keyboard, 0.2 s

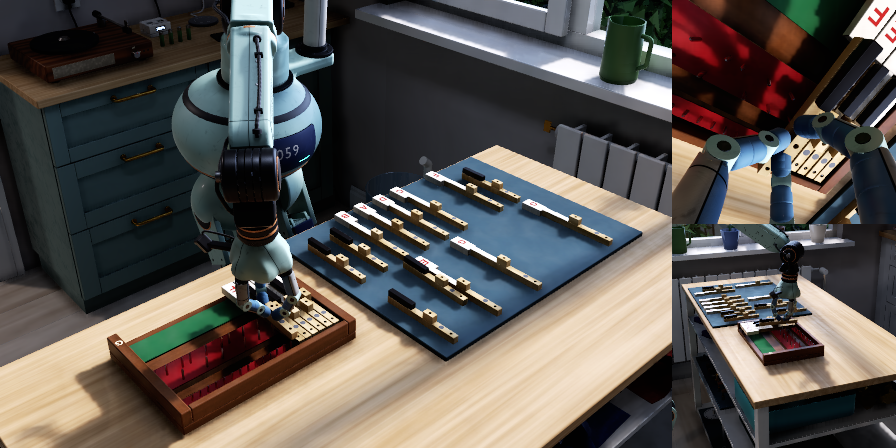R -116 753 987, 2 99 12, 72 -9 68, 10, tips 0 -3 144, 18 7 146, -16 6 146. Base. Camera 837, -1 52 85, 100 1 0

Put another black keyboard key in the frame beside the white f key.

> f6 x10
